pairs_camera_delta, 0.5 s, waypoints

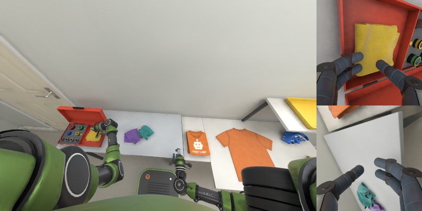R 136 362 802, -2 -8 100, -21 98 7, 18, tips 0 -18 145, 12 17 147, -12 17 147. L -525 232 929, -48 49 72, -87 -33 -36, 22, tips 0 20 145, 12 -18 147, -12 -19 147. Base. Camera 951, 0 -59 -81

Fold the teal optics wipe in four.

R: grip=+1 thumb thumb_x=+0 thumb_y=-1 thumb_z=+1 index index_x=+0 index_y=+0 index_z=+0 middle middle_x=+0 middle_y=+0 middle_z=+0 | L: position x=+20 y=-24 z=-54 rotation rx=-0.9 ry=+11.6 rz=-8.4 grip=-1 thumb thumb_x=+0 thumb_y=+0 thumb_z=+0 index index_x=+0 index_y=+0 index_z=+0 middle middle_x=+0 middle_y=+0 middle_z=+0 | base forward=+0 left=+0 turn_left=+0.0
